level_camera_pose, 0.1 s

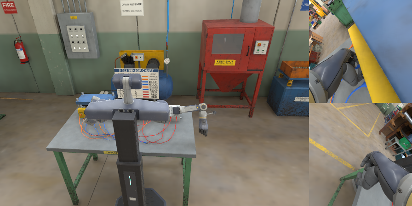R 396 1153 1397, 3 100 0, -6 0 -100, 9, tips 17 30 107, 18 64 108, 6 44 74, -10 40 66, -22 39 59. L -698 1190 1769, 7 100 2, 99 -7 -7, 0, tips 16 -36 105, 18 -58 107, 7 -45 63, -10 -43 56, -22 -41 51. Base. Camera 1232, -2 51 86, 100 3 0
R599788599503600500494500400009t500500500i500500500m500500500r500500500l500500500 L325797692507600502599493493000t500500500i500500500m500500500r500500500l500500500 B500500500

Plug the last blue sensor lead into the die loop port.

R599788600503600500494500400009t500501499i499499500 L327797695507600503599493492000t504483491i504517488l501501501
